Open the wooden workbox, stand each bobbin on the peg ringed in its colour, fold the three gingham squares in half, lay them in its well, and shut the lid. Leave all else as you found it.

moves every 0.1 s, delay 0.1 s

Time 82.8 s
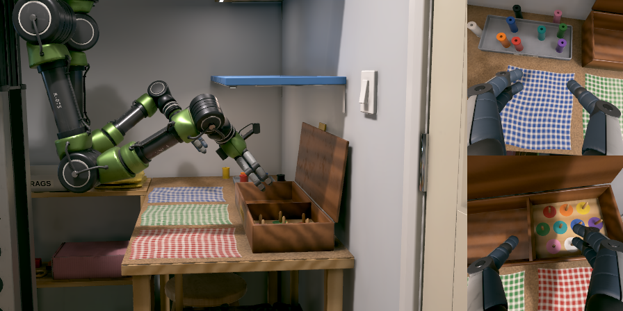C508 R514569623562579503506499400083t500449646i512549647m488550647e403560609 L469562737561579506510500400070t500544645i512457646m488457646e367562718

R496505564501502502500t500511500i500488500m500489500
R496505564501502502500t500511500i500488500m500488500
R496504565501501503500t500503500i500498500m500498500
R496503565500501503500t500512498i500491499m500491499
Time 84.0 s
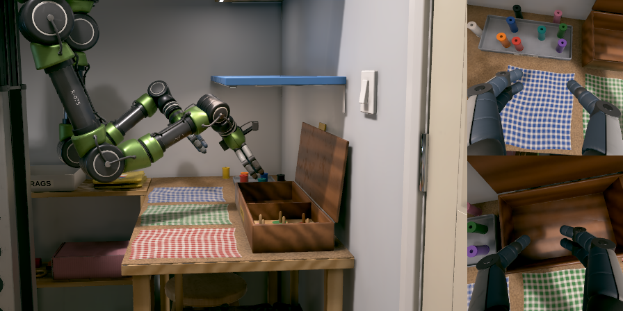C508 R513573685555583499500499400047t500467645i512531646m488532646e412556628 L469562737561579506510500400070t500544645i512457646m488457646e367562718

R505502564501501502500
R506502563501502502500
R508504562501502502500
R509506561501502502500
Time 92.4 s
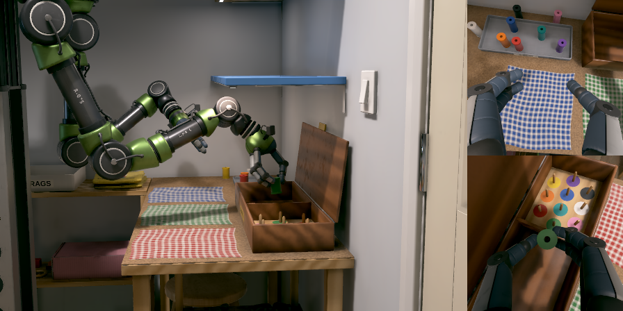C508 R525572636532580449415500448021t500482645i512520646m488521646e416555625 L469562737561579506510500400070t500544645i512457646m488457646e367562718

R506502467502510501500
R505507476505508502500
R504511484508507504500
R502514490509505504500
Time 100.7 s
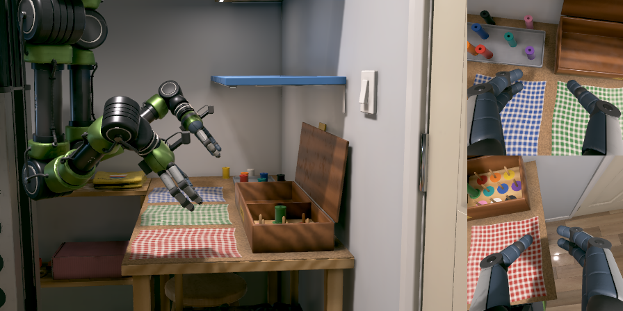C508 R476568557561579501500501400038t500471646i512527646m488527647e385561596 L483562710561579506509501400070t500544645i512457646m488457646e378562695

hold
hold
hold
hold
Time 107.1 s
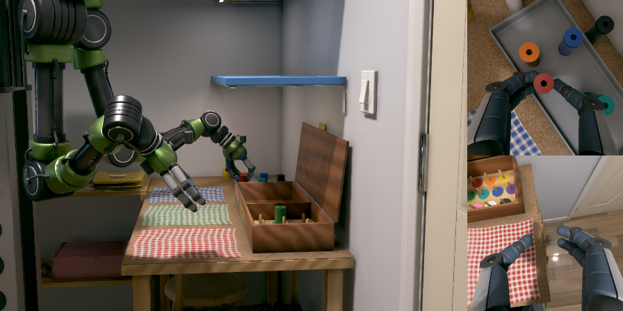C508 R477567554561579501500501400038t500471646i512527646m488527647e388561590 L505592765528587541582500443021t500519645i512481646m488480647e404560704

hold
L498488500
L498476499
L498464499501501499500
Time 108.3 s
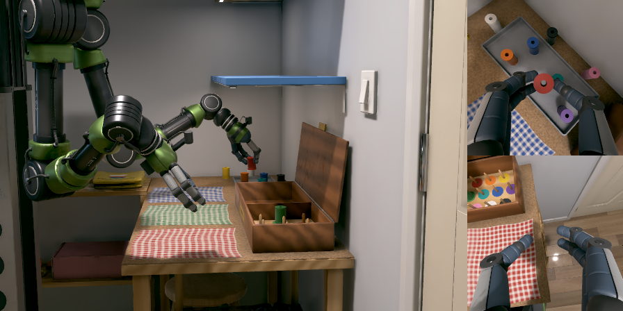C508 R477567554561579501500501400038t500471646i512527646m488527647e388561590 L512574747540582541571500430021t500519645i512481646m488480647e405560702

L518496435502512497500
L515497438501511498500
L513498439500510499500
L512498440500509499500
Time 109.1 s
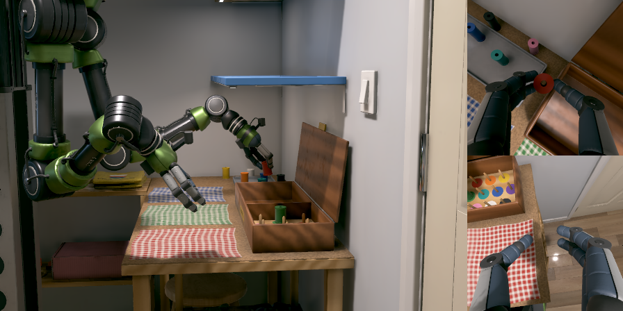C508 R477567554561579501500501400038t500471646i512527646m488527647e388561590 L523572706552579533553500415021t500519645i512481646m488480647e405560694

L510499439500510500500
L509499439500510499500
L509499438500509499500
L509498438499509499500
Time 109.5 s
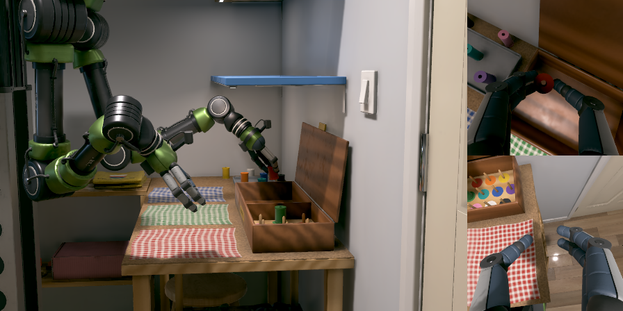C508 R477567554561579501500501400038t500471646i512527646m488527647e388561590 L526572687555579528545500410021t500519645i512481646m488480647e407560691

L510499438500509500500
L510499438500509500500
L510499439500509500500
L510499439499509500500
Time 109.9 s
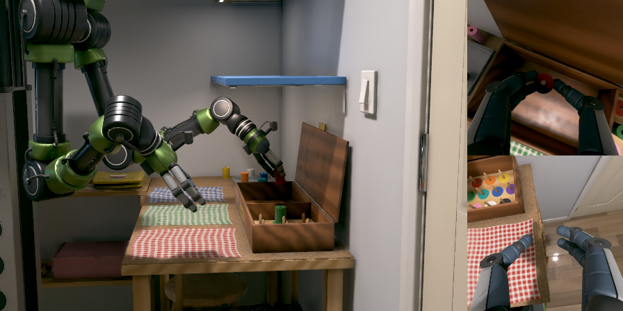C508 R477567554561579501500501400038t500471646i512527646m488527647e388561590 L530572668557579523536501407021t500519645i512481646m488480647e412558687

L510499439499509500500
L511499439499509500500
L511499439500509500500
L511500440500509500500
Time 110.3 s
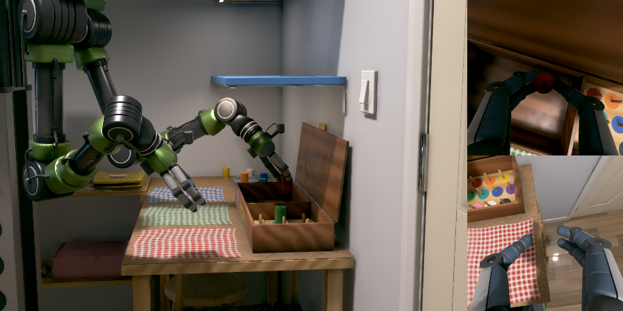C508 R477567554561579501500501400038t500471646i512527646m488527647e388561590 L533572651559579518528500404021t500519645i512481646m488480647e417557683

L511500440500509500500
L512500440499508500500
L512500441499508501500
L510501449499507501500
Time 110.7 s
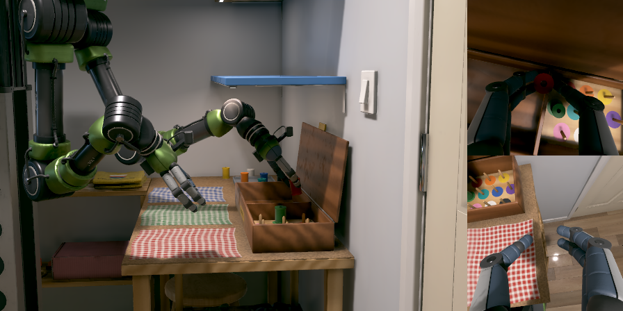C508 R477567554561579501500501400038t500471646i512527646m488527647e388561590 L538573630560579512519501402021t500519645i512481646m488480647e425552675

L507501459499506501500
L505504471499504504500
L503507481498502507500
L502510489498501510500
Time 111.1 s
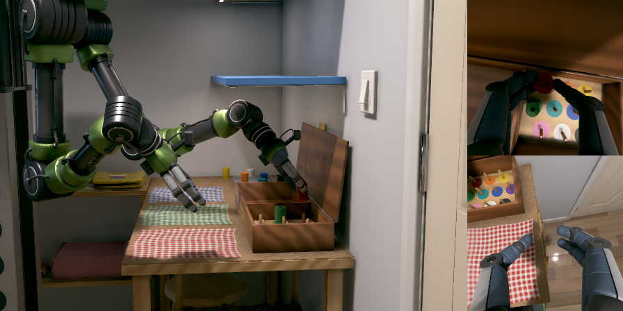C508 R477567554561579501500501400038t500471646i512527646m488527647e388561590 L540574618557581508514500401021t500519645i512481646m488480647e431548670

L500511495498500510500
hold
L499504500499500504500
hold
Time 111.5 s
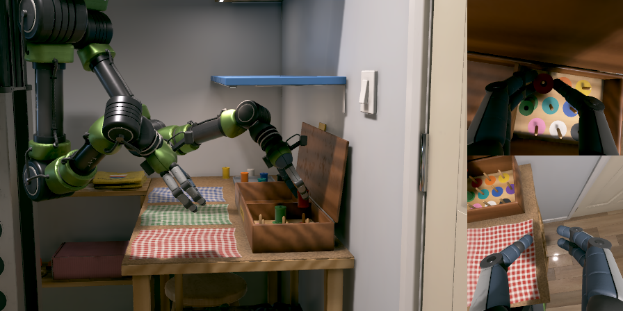C508 R477567554561579501500501400038t500471646i512527646m488527647e388561590 L540577617550586507514500401021t500519645i512481646m488480647e434546668

hold
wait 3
L499499502
hold
hold
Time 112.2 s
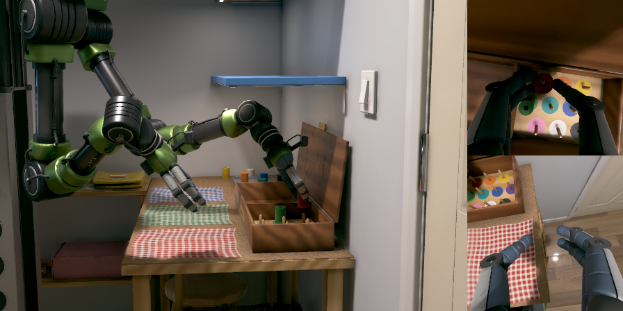C508 R477567554561579501500501400038t500471646i512527646m488527647e388561590 L540577617550587507514500401021t500519645i512481646m488480647e434546668

L500500502
L500502502
L501505502
L500506501
L500507501
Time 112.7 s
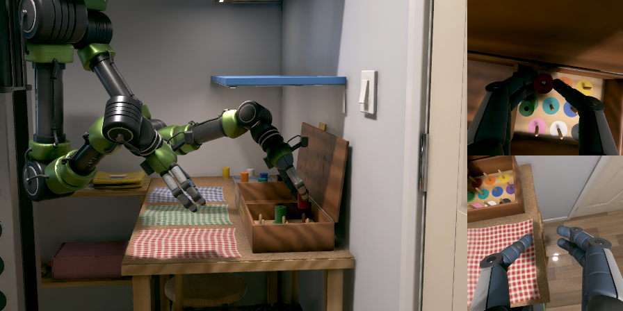C508 R477567554561579501500501400038t500471646i512527646m488527647e388561590 L541578617550587507514500401021t500519645i512481646m488480647e434546669

L499507501
L499507501
L499507501
L499507501
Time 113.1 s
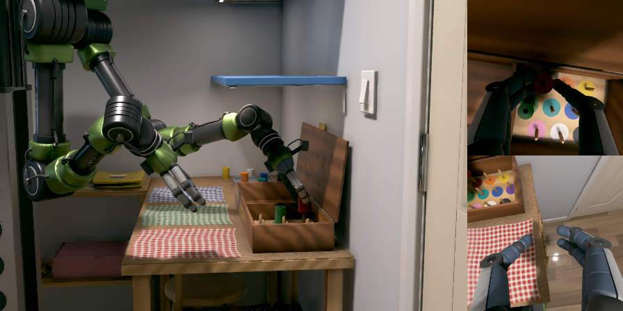C508 R477567554561579501500501400038t500471646i512527646m488527647e388561590 L541580617550587507514500401021t500519645i512481646m488480647e434546669

L499507501t500490497
L499507501
L499508501
L499508501
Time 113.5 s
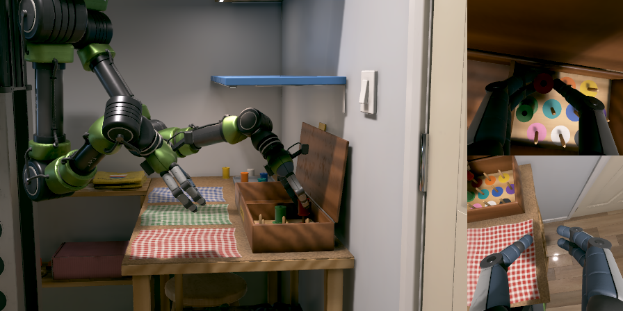C508 R477567554561579501500501400038t500471646i512527646m488527647e388561590 L541583617550586507514500401021t500519645i512481646m488481647e434546669

L499508501
L499507501
hold
hold
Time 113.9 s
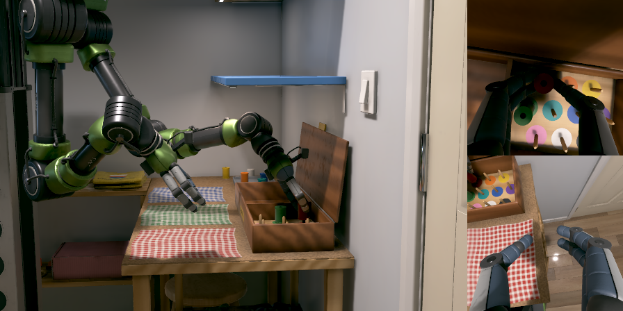C508 R477567554561579501500501400038t500471646i512527646m488527647e388561590 L541585617550587507514500401021t500519645i512481646m488481647e433547669

hold
hold
Lt500493498i500506499m500507498
Lt500498499i500502499m500502499
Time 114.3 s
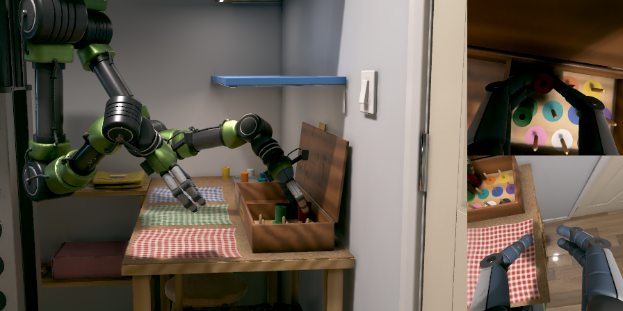C508 R477567554561579501500501400038t500471646i512527646m488527647e388561590 L541586617550587507514500401021t500520645i512481646m488481647e433547669

Lt500501500i500499500m500499500
Lt500502500i500498500m500498500
Lt500503500i500496500m500496500
Lt500504500i500495500m500495500
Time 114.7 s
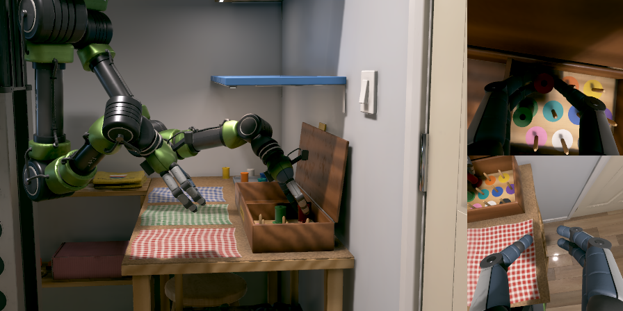C508 R477567554561579501500501400038t500471646i512527646m488527647e388561590 L541586617550587507514500401026t500522645i512479647m488478647e433547669

Lt500504500
hold
hold
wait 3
L498488500t500505500i500495500m500496500
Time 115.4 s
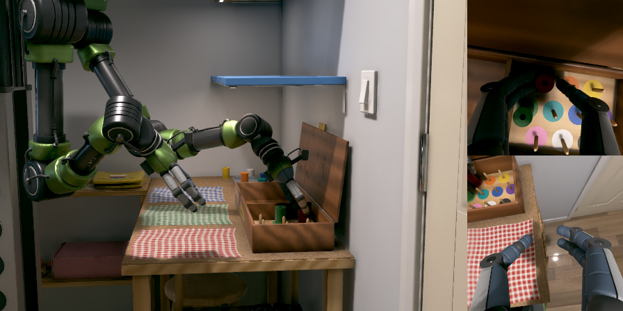C508 R477567554561579501500501400038t500471646i512527646m488527647e388561590 L541586617550587507514500401034t500526645i512475647m488475647e433547669

L496478501
L493471505500500498500m500496500
L490471514501499497500
L486477532501499495500
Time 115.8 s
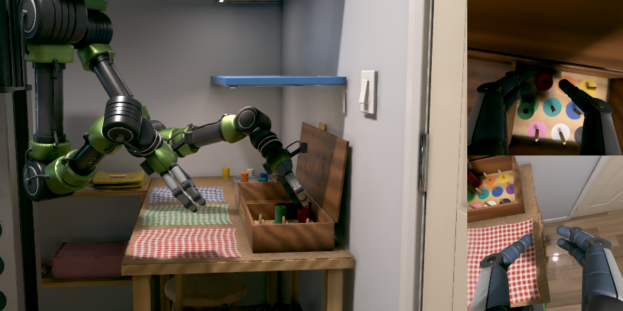C508 R477567554561579501500501400038t500471646i512527646m488527647e388561590 L540580618550586507514500401043t500531645i512470647m488471647e433547669

L484482550501499494500
L483489563501499493500
L483493568501499493500
L483497567
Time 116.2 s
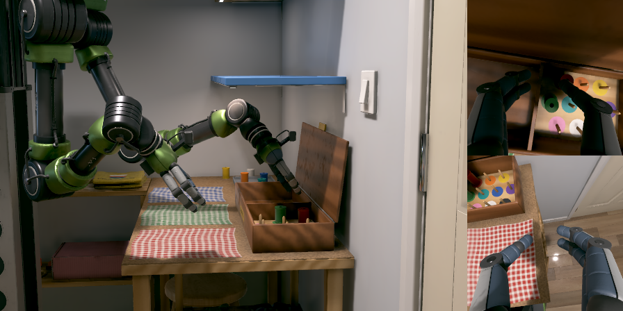C508 R477567554561579501500501400038t500471646i512527646m488527647e388561590 L535575635556582508515500401044t500531645i512470647m488470647e423554678

L483498564
L484499562
L484499561
L484499561
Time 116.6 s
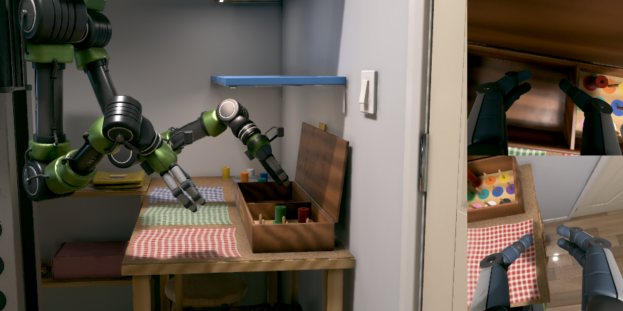C508 R477567554561579501500501400038t500471646i512527646m488527647e388561590 L530574654558581509515500401044t500531645i512470647m488470647e415557685

L484499561500499500500
L485499562
L485499562
L485500562
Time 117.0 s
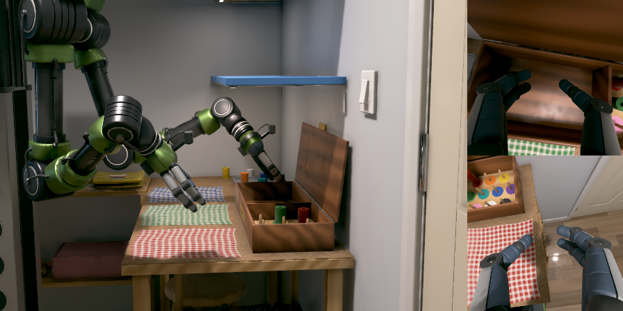C508 R477567554561579501500501400038t500471646i512527646m488527647e388561590 L526574671558581509515500401044t500531645i512470647m488470647e411559689

L485499561
L485500561
L485499561
L485499561
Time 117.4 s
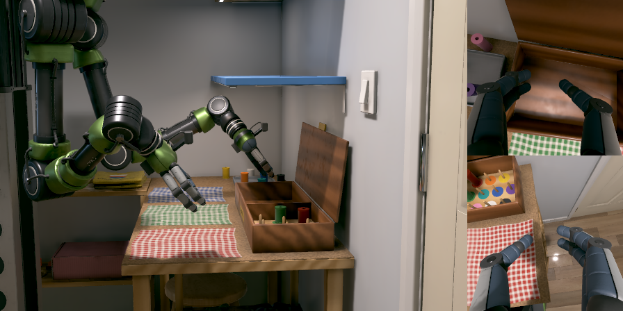C508 R477567554561579501500501400038t500471646i512527646m488527647e388561590 L521574690558581509515500401044t500531645i512470647m488470647e406560693

L485500561500499501500
L486500561500499502500
L486501561
L486501561500499502500
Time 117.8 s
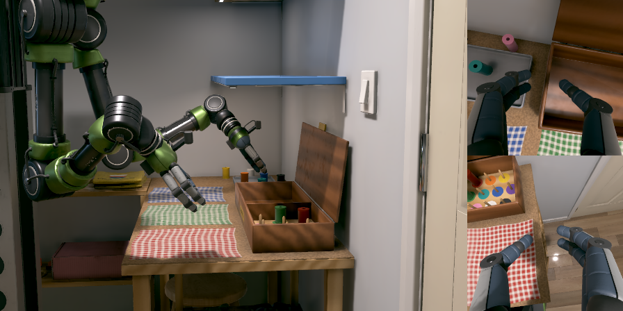C508 R477567554561579501500501400038t500471646i512527646m488527647e388561590 L517574711557582509516500401044t500531645i512470647m488470647e405560698

L486501561500499502500
L486502561500499503500
L486502561
L486503561500500503500
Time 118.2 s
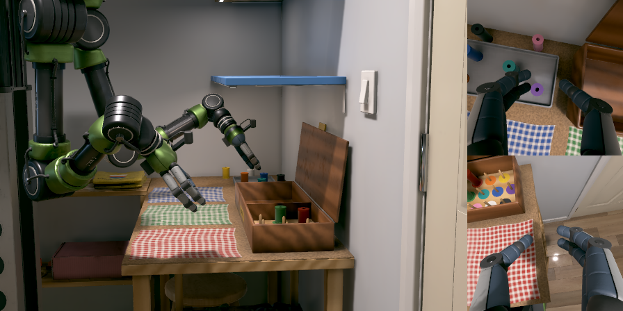C508 R477567554561579501500501400038t500471646i512527646m488527647e388561590 L512575730555583509517499401044t500531645i512470647m488470647e408559703

L486503561
L486504561500500503500
L487504561
L487505561500499503500
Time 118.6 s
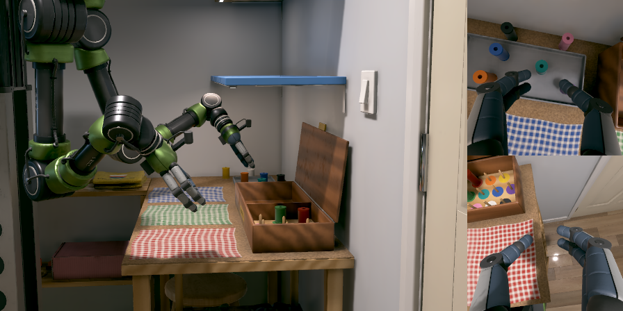C508 R477567554561579501500501400038t500471646i512527646m488527647e388561590 L508577748553584508516500401044t500531645i512470647m488470647e411557711

L487505561
L487505561500499503500
L487505559
L489504551
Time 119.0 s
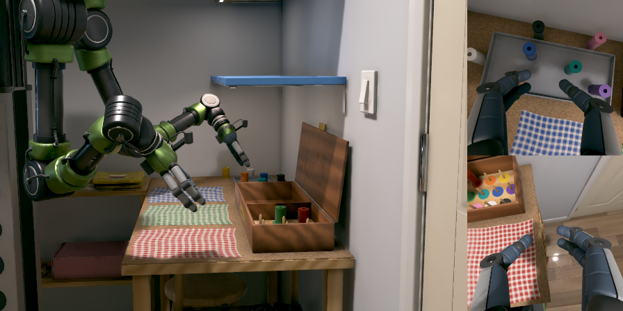C508 R477567554561579501500501400038t500471646i512527646m488527647e388561590 L505579767551586508517499401044t500531645i512470647m488470647e415553721

L491503541500500502500
L494501526
hold
hold
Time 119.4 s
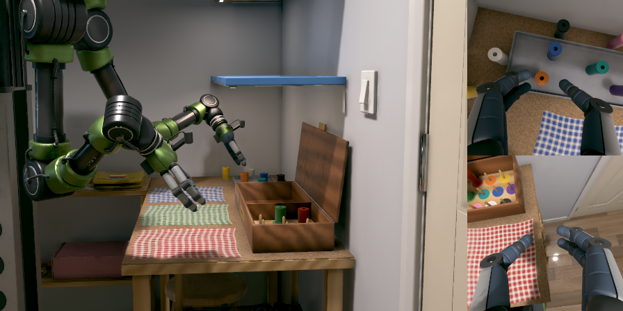C508 R477567554561579501500501400038t500471646i512527646m488527647e388561590 L503580778550586508517499401044t500531645i512470647m488470647e416550726

hold
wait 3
L499499498
hold
hold
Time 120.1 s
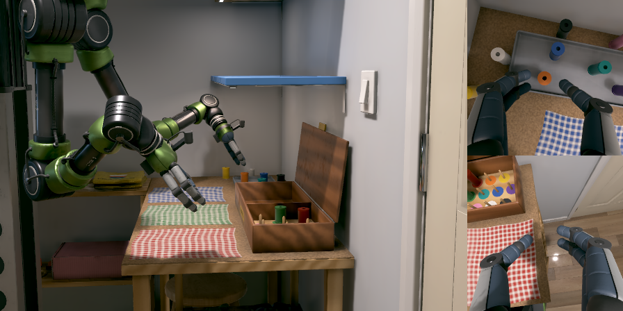C508 R477567554561579501500501400038t500471646i512527646m488527647e388561590 L502580778549587508517500401044t500531645i512470647m488470647e417550727

hold
hold
L500503499
L501508499
L502515499
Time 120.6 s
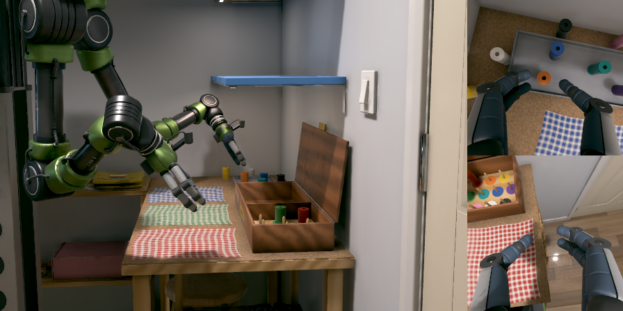C508 R477567554561579501500501400038t500471646i512527646m488527647e388561590 L502580778549587508517500401044t500531645i512470647m488470647e417550727

L503520499
L504524499
L505525499501499500500
L504522500
